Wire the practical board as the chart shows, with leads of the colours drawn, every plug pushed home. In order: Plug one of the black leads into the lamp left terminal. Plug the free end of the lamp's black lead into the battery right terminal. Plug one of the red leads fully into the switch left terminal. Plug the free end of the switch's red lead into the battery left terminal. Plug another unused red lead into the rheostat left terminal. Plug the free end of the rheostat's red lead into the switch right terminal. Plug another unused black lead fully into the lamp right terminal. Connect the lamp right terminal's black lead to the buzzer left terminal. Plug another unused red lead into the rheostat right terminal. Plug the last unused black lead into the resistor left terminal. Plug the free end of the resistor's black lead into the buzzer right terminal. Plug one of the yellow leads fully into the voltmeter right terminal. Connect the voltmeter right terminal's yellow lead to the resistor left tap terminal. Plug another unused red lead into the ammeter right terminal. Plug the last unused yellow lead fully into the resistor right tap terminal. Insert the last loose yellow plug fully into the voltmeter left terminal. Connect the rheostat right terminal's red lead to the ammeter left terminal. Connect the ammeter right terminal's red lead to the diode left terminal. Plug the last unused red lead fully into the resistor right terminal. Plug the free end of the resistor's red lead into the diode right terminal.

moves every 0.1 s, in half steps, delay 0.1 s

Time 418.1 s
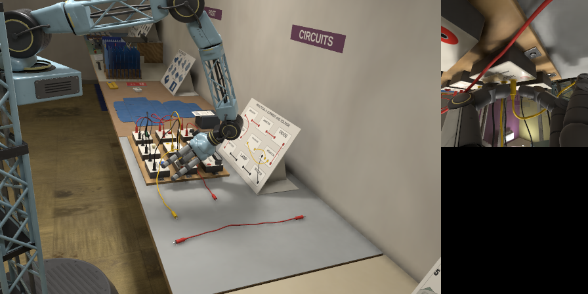C523 R470652586432569524468500405014t500480658i530622659m500517660r470624658e469500558

R490472502t500501500i500503497
R494486501i500505496
hold
Ri500503497
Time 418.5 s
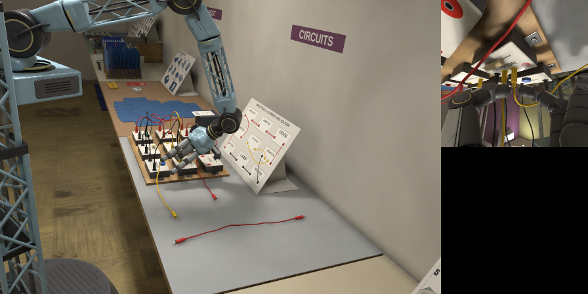C523 R468648587432569523468500405014t500480658i530624657m500517660r470625657e467497558

hold
Rt500501500m500499500
Rt500505500m500495500
hold
Rm500495500
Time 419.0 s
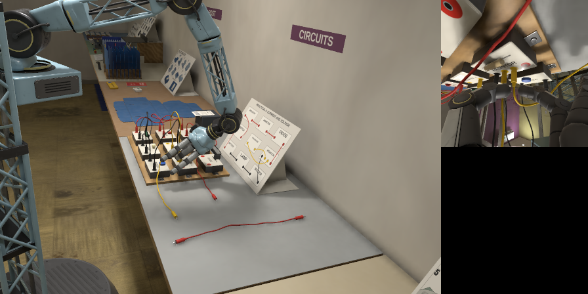C523 R468648587431569523468500405009t500483658i530625657m500515660r470625657e468497558

Rt500504500m500495500
Rm500495500
Rt500504500m500495500
Rt500504500m500495500
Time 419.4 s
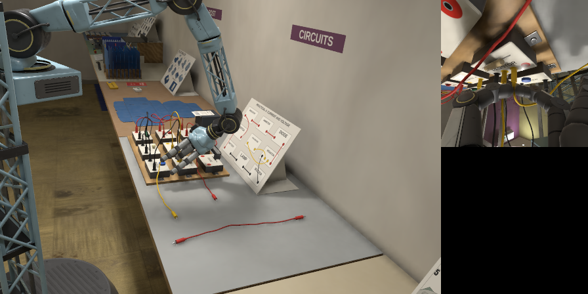C523 R468648587431569523468500405001t500486658i530625657m500510660r470625657e468497558

Rt500500499m500494499
Rt500503498i500499501m500494497r500499501
Rt500510494i500493506m500485491r500494505
Rt500513493m500482488r500493506
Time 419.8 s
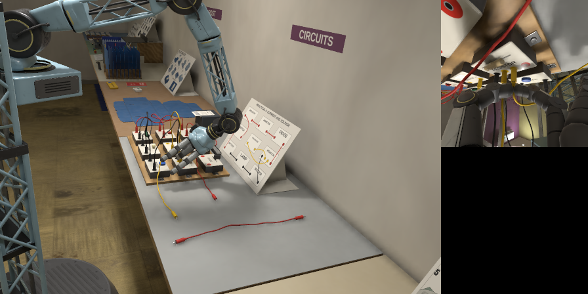C523 R468648587431569523468500405000t500486659i530625657m500508661r470624657e468497558

Rt500509495i500493506m500487492r500492506
Rt500510494i500492506m500486491r500492506
R500502500t500511493i500492506m500484489r500492506
R502506501t500513492i500492506m500481487r500492505
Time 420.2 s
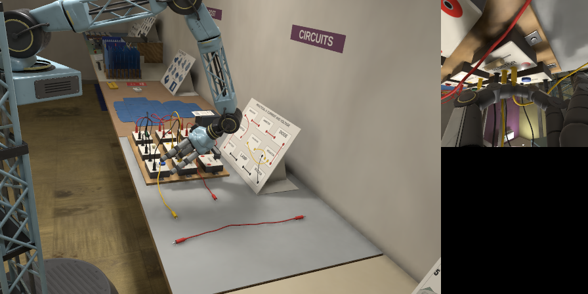C523 R468648587431569523468500405000t500488658i530615665m500507660r470615665e468497558

R502514504t500514491i500492505m500479485r500492505
R500520503t500516490i500492505m500477484r500492505
R500522500i500493504m500476484r500492505
R500526500t500513492i500494503m500480487r500492505
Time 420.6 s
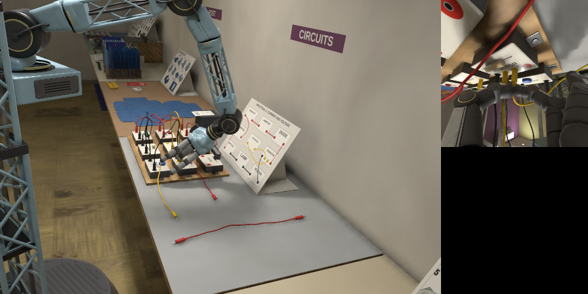C523 R468649587431569523468500405000t500489657i530605671m500507659r470605671e468498559

R500528500t500511494i500496502m500483490r500494503
R500528500t500509496m500486493r500499500
Rt500506498i500502498m500489496r500504497
Rt500504500i500506496m500492499r500508495
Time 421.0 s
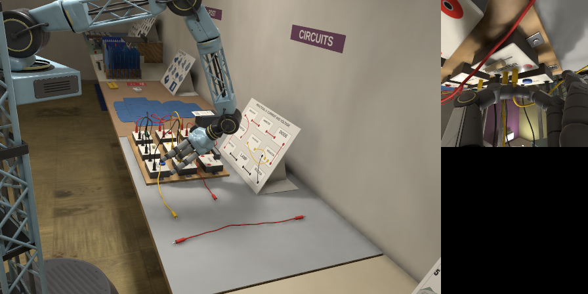C523 R468649587432569523468501405000t500489656i530601674m500507657r470599674e468498559

Rt500502500i500509494m500495500r500510494
Ri500510494r500510494
Ri500509495m500493499r500509495
R501522498t500504500
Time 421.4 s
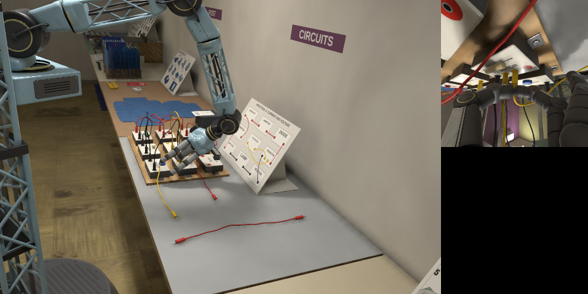C523 R468650587432569523468501405000t500488656i530610667m500509658r470610667e468498559

R501520498
R501514498t500497507i500503498m500501506r500503498
R501508498t500479516i500507495m500520515r500507495
R501508498t500468518i500509492m500533517r500509492
